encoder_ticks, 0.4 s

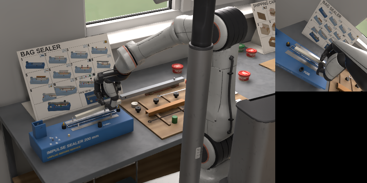R joints -16 -5 128 -13 24 6, 545 150 100, -1 3 -100, 99 16 -1, 0, tips 25 52 154, 27 79 157, 9 64 89, -14 61 79, -31 60 72. Torso joints 388. Base. Camera -729 631 887, 80 -39 -47, -43 -90 1
1871,1993,3505,1902,2318,2121,0,25,52,154,27,79,157,9,64,89,-14,61,79,-31,60,72,388,0,0,2048

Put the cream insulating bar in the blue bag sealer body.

1837,2028,3512,1856,2265,2222,0,25,57,151,28,72,153,9,63,89,-14,61,79,-30,59,73,389,0,0,2048
